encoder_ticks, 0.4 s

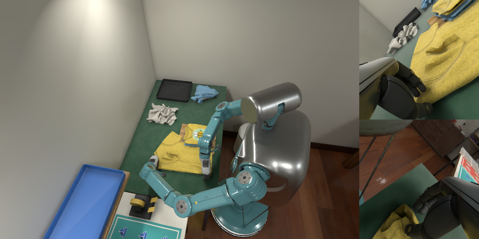R joints 58 9 -86 100 65 -63 -25, 281 105 26, 1 -5 -100, -35 93 -5, 31, tips 15 24 125, 21 70 125, 4 70 125. L joints 58 32 -55 62 90 -55 -56, 587 184 24, 3 -8 -100, -43 90 -8, 22, tips 15 -28 124, 21 -65 126, 4 -66 125. Torso joints 297. Base. Camera 164 594 1195, 30 -54 -78, -90 -43 -5
2705,2145,1071,3188,2784,1336,1763,31,15,24,125,21,70,125,4,70,125,2709,2410,1417,2750,3071,1418,1416,22,15,-28,124,21,-65,126,4,-66,125,297,0,0,2048

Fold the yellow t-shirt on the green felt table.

2701,2146,1069,3181,2783,1341,1756,31,15,24,125,21,70,125,4,69,125,2706,2406,1417,2744,3071,1421,1411,22,15,-28,124,21,-65,126,4,-65,125,297,0,0,2048
